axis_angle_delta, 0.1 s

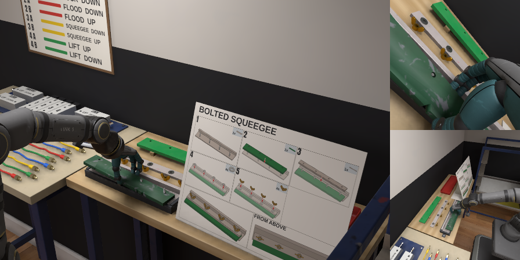R 513 60 51, 0 -2 -100, 100 -1 0, 44, tips 13 11 104, 18 66 105, 3 67 105. Base. Camera -318 -797 784, 71 54 -45, 59 -80 -2

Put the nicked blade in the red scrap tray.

position: -0.3 -0.2 0.5; rotation: -0.51 -0.83 0.23 0.1; gripper: 2.9; thumb: 0.1 2.0 -0.4; index: 0.0 -1.2 -0.2; middle: 0.0 -0.7 -0.1
base: 0.0 0.0 0.0
